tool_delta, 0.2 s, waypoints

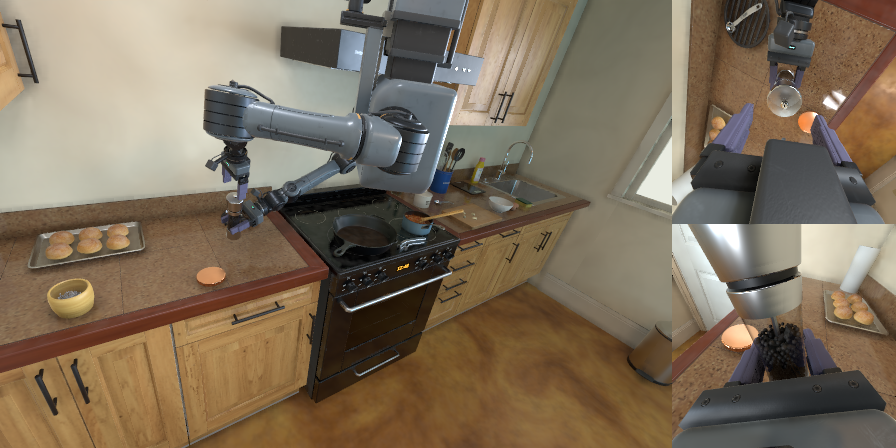R -324 614 1034, -70 27 -66, -71 -30 63, 53. L -289 439 990, -14 94 30, 69 31 -66, 84. Base. Camera 1669, 6 47 88, 99 -13 0

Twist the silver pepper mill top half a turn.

R500500500500500500490 L503500520500500500500
